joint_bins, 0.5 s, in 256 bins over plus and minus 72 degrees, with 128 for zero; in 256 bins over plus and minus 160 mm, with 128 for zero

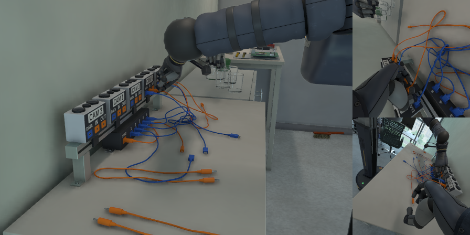R joints 87 77 -100 72 131 -90 -94, 420 -483 143, -17 2 -98, 5 100 2, 16, tips 17 25 107, 17 69 108, 6 44 74, -10 40 66, -22 39 60. L joints 76 2 -93 81 44 -56 -13, 579 -143 115, 63 21 -75, -5 97 24, 5, tips 17 -32 106, 18 -62 108, 7 -43 74, -10 -40 66, -22 -39 60. Torso joints 725. Base. Camera 198 952 397, 26 -91 -31, -96 -28 1

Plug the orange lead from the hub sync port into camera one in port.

128 128 128 128 128 128 128 44 128 128 128 128 128 128 128 128 128 128 128 128 128 128 128 133 130 129 142 128 117 136 33 128 132 128 127 124 128 128 128 128 128 128 128 128 128 128 129 128 128 128
